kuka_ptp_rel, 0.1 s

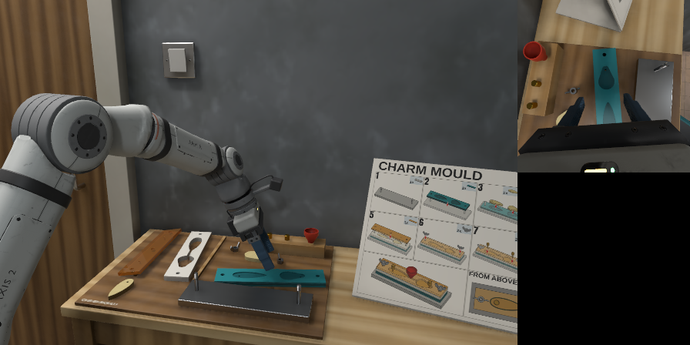R joints -10 31 85 -27 55 -106, 699 30 65, 27 -33 -91, -77 -64 1, 72. Torso joints 322. Base. Camera 50 -509 498, 72 63 -28, 66 -75 0

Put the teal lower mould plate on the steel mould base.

PTP_REL {A1 0.11, A2 0.07, A3 0.41, A4 -0.14, A5 -0.46, A6 0.16}
